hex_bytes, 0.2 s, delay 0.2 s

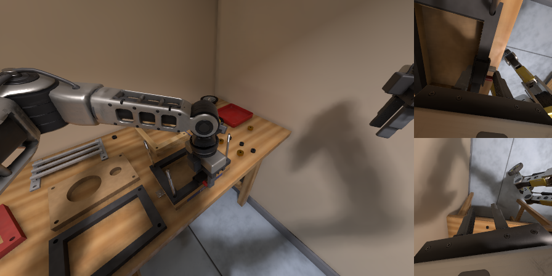R 412 190 266, 0 100 0, -47 0 -88, 37. L -6 363 246, 0 100 0, 65 0 -76, 46. Base. Head 0 40. Camera 1304, 0 64 77, 100 0 0

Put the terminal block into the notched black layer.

800800800800800800AAF8007FF828800800800AB8800800800800800
